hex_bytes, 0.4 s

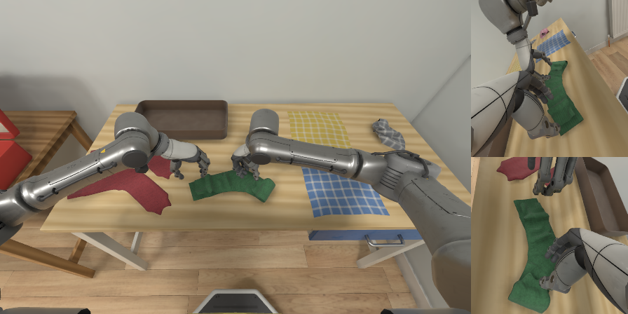R 49 587 402, 30 93 -23, -74 38 56, 41, tips 14 22 135, 25 79 136, 6 79 135, -12 80 132. L -143 541 374, 0 100 0, -96 -1 -29, 52, tips 13 -17 134, 25 -85 136, 7 -85 135, -12 -85 131. Base. Head 0 50. Camera 1467, 0 77 64, 100 0 0

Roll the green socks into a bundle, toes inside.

7F766B7D24CB7E77998BE8008008008008008008008008008008008008037FC7FF800800800805800800800800800800800800800800800800800800800800800
